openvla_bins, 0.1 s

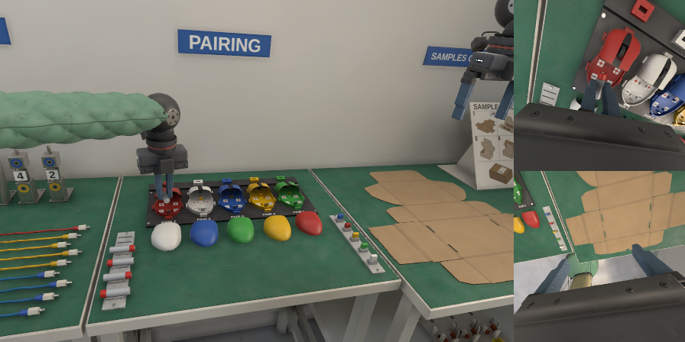R 480 -124 695, -8 89 44, 96 -5 27, 110. L -233 56 816, -8 89 44, 89 -14 44, 13. Base. Camera 494, 8 -89 -45

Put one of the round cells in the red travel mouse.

128 128 128 128 128 128 255 128 132 131 127 134 131 0 128 128 128
